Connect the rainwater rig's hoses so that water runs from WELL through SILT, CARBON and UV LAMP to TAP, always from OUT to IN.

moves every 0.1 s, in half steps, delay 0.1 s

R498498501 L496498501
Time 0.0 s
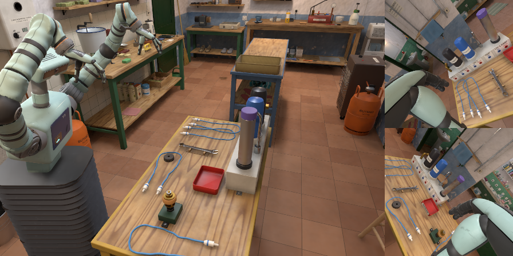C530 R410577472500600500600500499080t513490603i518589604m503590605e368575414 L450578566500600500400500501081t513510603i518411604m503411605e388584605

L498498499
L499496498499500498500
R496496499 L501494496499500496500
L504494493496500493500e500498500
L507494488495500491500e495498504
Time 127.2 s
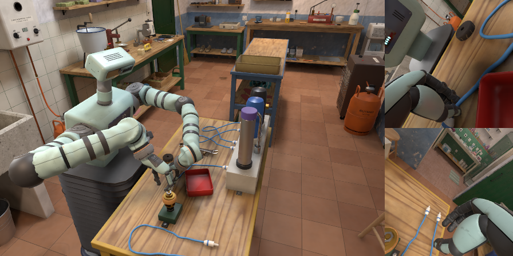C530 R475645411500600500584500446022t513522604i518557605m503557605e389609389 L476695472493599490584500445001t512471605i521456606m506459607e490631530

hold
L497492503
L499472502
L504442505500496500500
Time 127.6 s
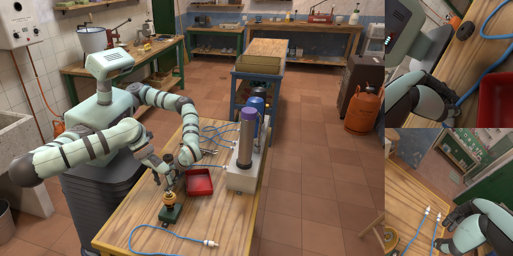C530 R475645411500600500584500446022t513522604i518557605m503557605e389609389 L476695472493599490584500445001t512471605i521455606m506459607e490631530

L513416511498488501500t506458474i493522489m496522485
L521400515498482501500t505464481i494518491m497519488
L526396518499480502500t504468485i495516493m497516490
L530396518499478502500t505464481i494518491m497518488
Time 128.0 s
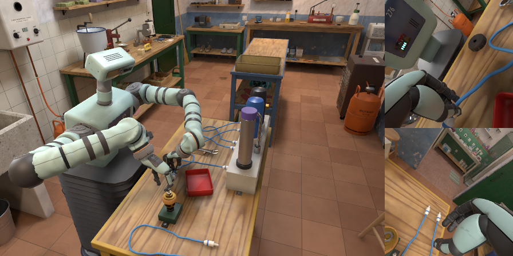C530 R475645411500600500584500446022t513522604i518557605m503557605e389609389 L480675474494599488589500454001t512471605i521455606m506459607e492619537

L532398518498476501500t506461478i494520490m496520487
L533398520498476501500t506458474i493523488m496522485
L535400519498478501500t507456473m496523484
L533400520499478502500
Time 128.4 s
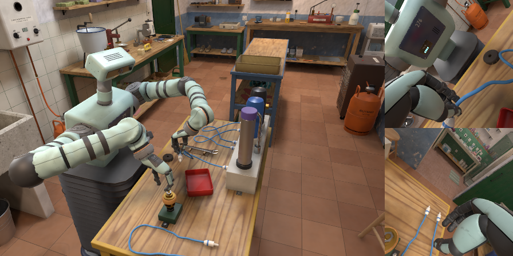C530 R475645411500600500584500446022t513522604i518557605m503557605e389609389 L487653478496599486596500471001t513471605i521455606m506459607e492608545

L533400520498476501500
L533400520498476501500
L533400522498478501500t507456472i492523488
L537406529500478500500
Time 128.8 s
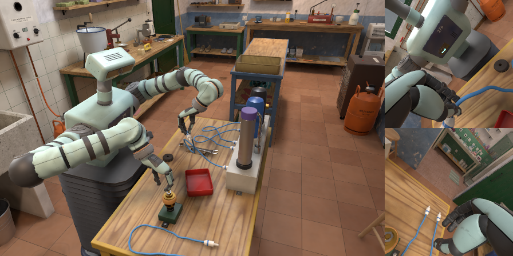C530 R475645411500600500584500446022t513522604i518557605m503557605e389609389 L494634481497599484599500486001t513470605i521455606m506458607e491601548

L545422543500476500500
L552450558498476499500
L552494575498478499500
L550532581498478501500
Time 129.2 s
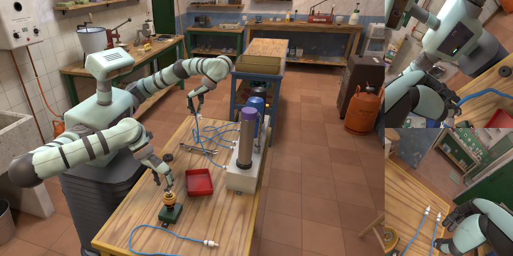C530 R475645411500600500584500446022t513522604i518557605m503557605e389609389 L506618492501598482600500506001t513471605i521456606m506458607e490594558

L544554581498478501500
L539562578499476498500
L536562575499476498500
L536562575498478501500
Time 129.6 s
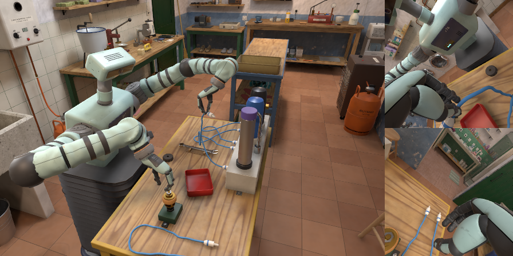C530 R475645411500600500584500446022t513522604i518557605m503557605e389609389 L514628507504598481598500521001t513471605i521456606m506458607e494600574

L536564575498478501500
L538564575499476498500
L538564576499476498500
L538564575500478500500
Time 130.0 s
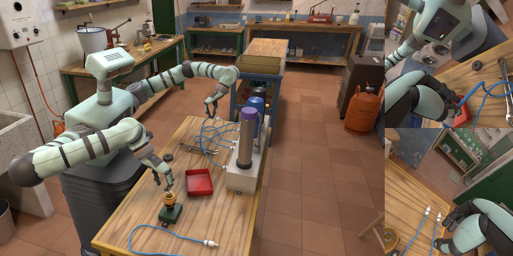C530 R475645411500600500584500446022t513522604i518557605m503557605e389609389 L524645525509598481591500541001t513471605i521456606m506458607e494610596

L537564573498478501500
L537564573498478499500e490524544
L537566573499478498500
L538568568499476498500
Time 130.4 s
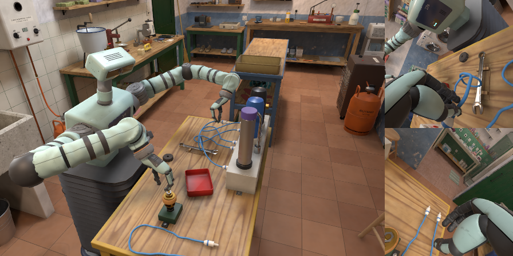C530 R475645411500600500584500446022t513522604i518557605m503557605e389609389 L532660542512597481583501556001t513471605i521456606m506459607e491616607

L537572564499476498500
L537576556499478498500
L535582544499480498500
L533578528499484498500
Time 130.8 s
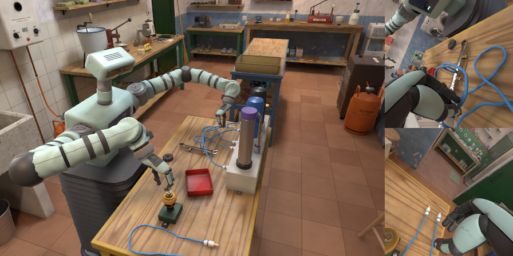C530 R475645411500600500584500446022t513522604i518557605m503557605e389609389 L539674554515597482573501568001t513471605i521456606m506459607e490621611

L524560512
L515536500
L503512497501500498500t506456473m496522484
Lt505462480i494519491m497519487
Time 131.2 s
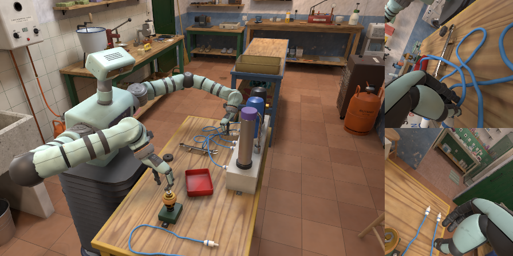C530 R475645411500600500584500446022t513522604i518557605m503557605e389609389 L546689558517597483568501573001t512471605i521456606m506459607e492629609

Lt504469486i495515493m497516490
Lt503474490i496513495m498513493
L498498501
hold
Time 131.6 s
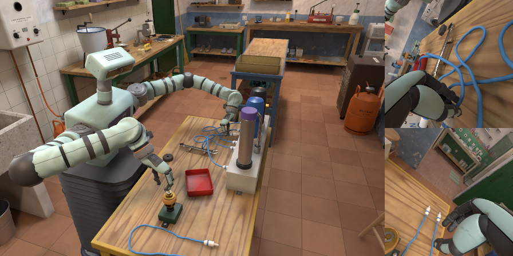C530 R475645411500600500584500446022t513522604i518557605m503557605e389609389 L545689558518597484568500573002t513472606i521456606m506459607e492629609

L498498499
L497498497
hold
hold
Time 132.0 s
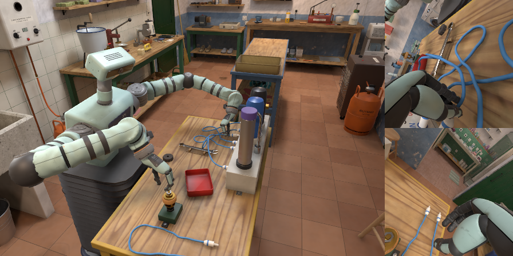C530 R475645411500600500584500446022t513522604i518557605m503557605e389609389 L546689557518597484568500573002t513472606i521457606m506459607e492629609

L502498499502490501500
L504500499504482505500
hold
hold
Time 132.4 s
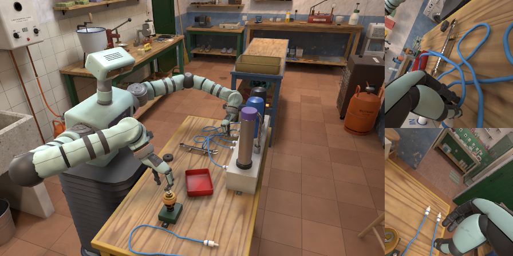C530 R475645411500600500584500446022t513522604i518557605m503557605e389609389 L546689557516598486562500578002t513472606i521457606m506459607e492629609

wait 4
L496496501
hold
hold
L501498498
L505498496
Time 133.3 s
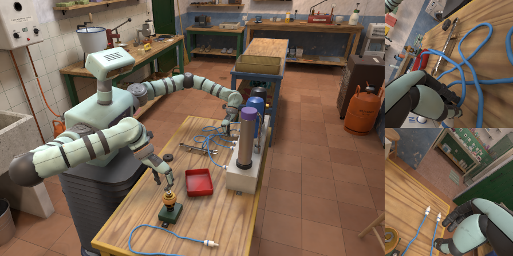C530 R475645411500600500584500446022t513522604i518557605m503557605e389609389 L546689557516598486562500578002t513472606i521457606m506459607e492629609

L507498496
L508498498502498499500
L505496496
L505494496500500500500
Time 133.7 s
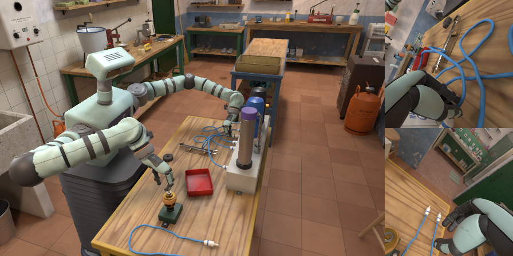C530 R475645411500600500584500446022t513522604i518557605m503557605e389609389 L548690556516598487562500579002t513472606i521457606m506459607e493630606

L504494499
L502492499
L502490499t503470488i495513495m498513492
L503492497t503466485i494514494m497515490
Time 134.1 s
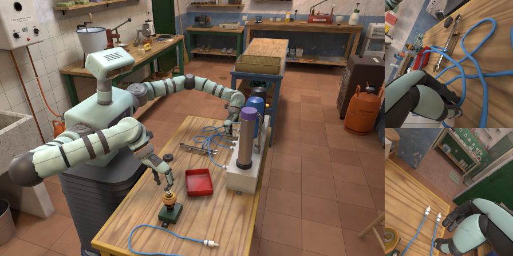C530 R475645411500600500584500446022t513522604i518557605m503557605e389609389 L549689556516598487562500579002t513472606i521457606m506459607e494630605

L505492496t504463482i494517492m497517488
L505492496t505459478i493518491m496519486
L505492496t505456475i490518491m495521485
L510492497t506454471i491523488m495522484
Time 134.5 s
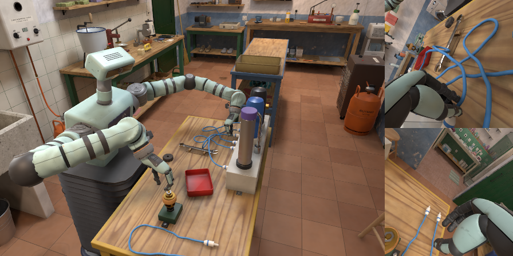C530 R475645411500600500584500446022t513522604i518557605m503557605e389609389 L550688555516598487562500579001t513471606i522456606m506459607e494629604

L515494496m495523483
L519496493
L518496491i491524487
L521496492
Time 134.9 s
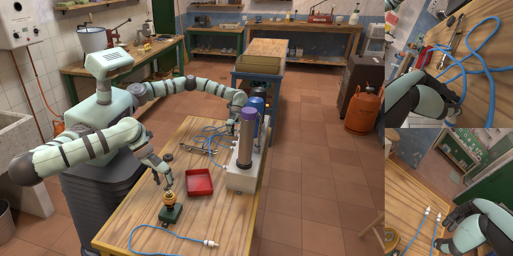C530 R475645411500600500584500446022t513522604i518557605m503557605e389609389 L552687555515598487562501579001t513470606i522455606m506458607e496630601

L528500490
L534500486
hold
L518498491
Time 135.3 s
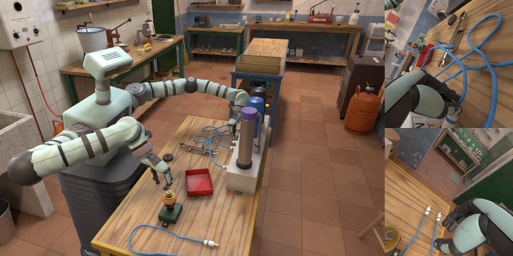C530 R474644412500600500584500446022t513522604i518557605m503557605e390609389 L554687554515598487562501579000t516468606i523453607m506458607e498632596

L506498498
L491498505
L483498507
L479496508
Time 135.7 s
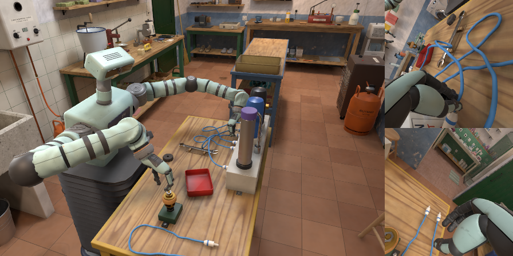C530 R476645411500600500584501446022t513522604i518557605m503557605e389609389 L553687554516598487562500578000t518466605i522452607m506459607e496630600

L487496504
L494494502
L496494501
hold
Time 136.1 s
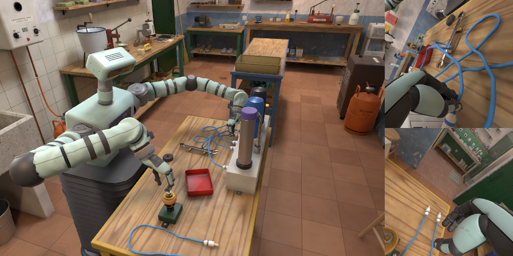C530 R475645411500600500584500446022t513522604i518557605m503557605e389609389 L553687554516598487562500578000t518466605i522453607m506459607e496630602

L494496502
hold
Lt502460473m496522484
Lt500470482i494519491m497514489
L496496501t497492495i498502498m500496498
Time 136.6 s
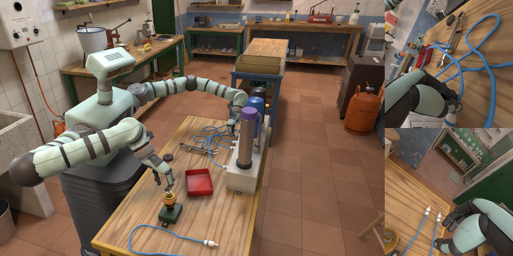C530 R475645411500600500584500446022t513522604i518557605m503557605e389609389 L553687554516598487562500578000t518466605i522453607m506459607e496630601

Lt495510499i499492498m501486498
L494492502t494513500i499491498m501483499
L490474503t493513500i499490498m499485499
L485452504t496508500i499494500m499494500
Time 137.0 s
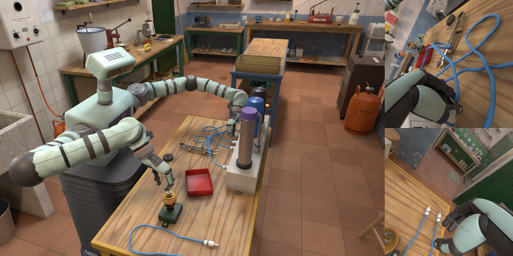C530 R475645411500600500584500446022t513522604i518557605m503557605e389609389 L553687555516598487562500578012t515472604i520448605m506449605e496630601

L474430510t500502500i500499500m499499500
L463412515
L453406517
L447408519m500501500
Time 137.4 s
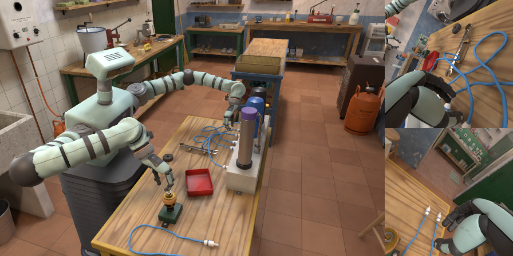C530 R475645411500600500584500446022t513522604i518557605m503557605e389609389 L548673556517598487562500579024t512479604i520443605m505443605e491622608

L446410522t500499500e465458537
L448414521e465458531
L459434516e475474522
L472456510
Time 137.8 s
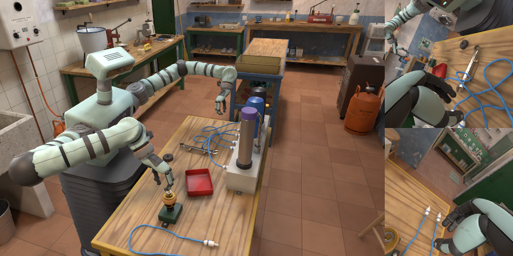C530 R475645411500600500584500446022t513522604i518557605m503557605e389609389 L536652561517598487562500579022t513478604i520443605m505443605e481611618

L487476504
L494492502
hold
hold
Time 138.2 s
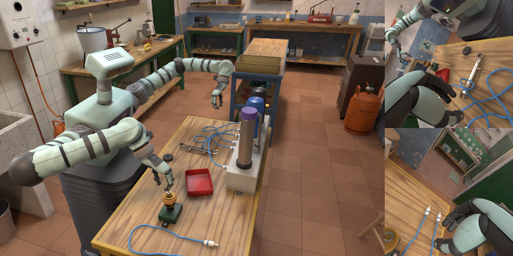C530 R475645411500600500584500446022t513522604i518557605m503557605e389609389 L533648561516598487562500579022t513478604i520443605m505443605e480610619

hold
R497498503502500499500
R498500507506500500500
R498502515512498499500
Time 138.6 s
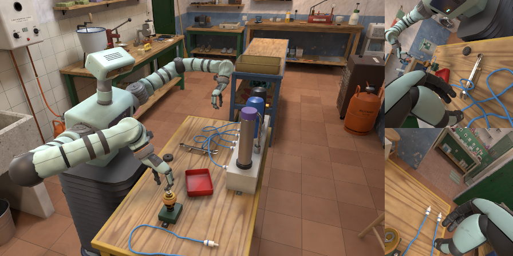C530 R475645412500600502584502446022t513522604i518557605m503557605e389609389 L533648561516598487562500578022t513478604i520443605m505443605e480610619

R498506523518498499500
R498508530525500499500
R496506538531500498500
R497502549539500497500
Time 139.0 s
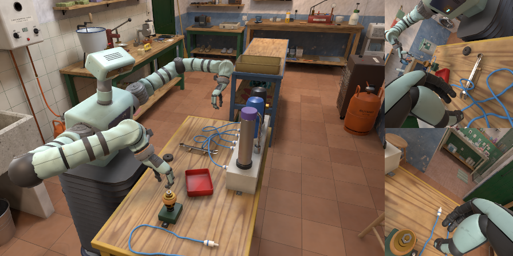C530 R475647419500598520584511447022t513522604i518557605m503557605e388610389 L533648561516598487562500578022t513478604i520443605m505443605e480610619

R497500557545502498500
R498494561553504497500
R498484567562508497500
R501474568568512497500
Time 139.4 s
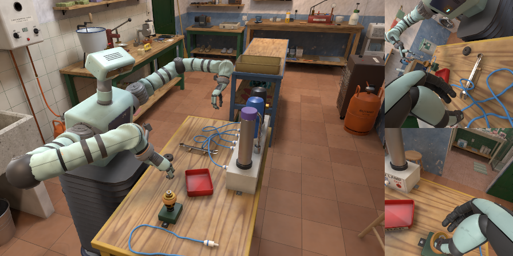C530 R475646434502583556583530453022t513522604i518557605m503557605e386611388 L533648561516598487562500578022t513478604i520443605m505443605e480610619

R502462566573516500500
R505448561579522501500
R510434551586526503500
R517422537593532505500
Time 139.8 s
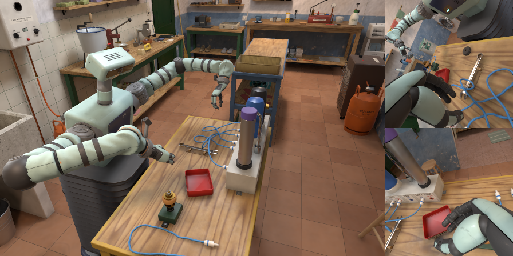C530 R476634448513538592575557466022t513522604i518557605m503557605e383611388 L533648561516598487562500578022t513478604i520443605m505443605e480610619

R524414518596538508500
R530412496601542511500
R534418472605548520500
R536436459617550538500e495512497
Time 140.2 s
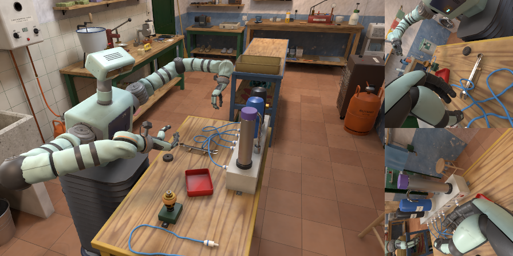C530 R483616449538480590562578492022t513522604i518557605m503557605e381612389 L533648561516598487562500578022t513478604i520443605m505443605e480610619

R531464464636542561500e505518495
R525484472648532577500e509518493
R518474462644530569500
R514448438626536550500
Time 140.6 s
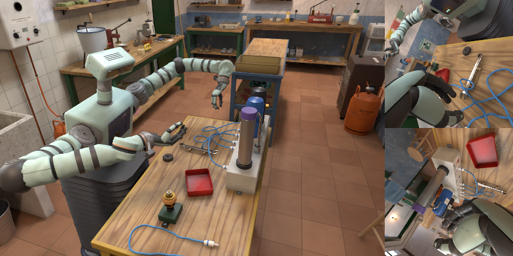C530 R492607437584450519524568570022t513522604i518557605m503557605e380614388 L533648561516598487562500578022t513478604i520443605m505443605e480611619

R504430418605544533500
R493432415591546526500
R482446422584542526500
R473462435580538527500
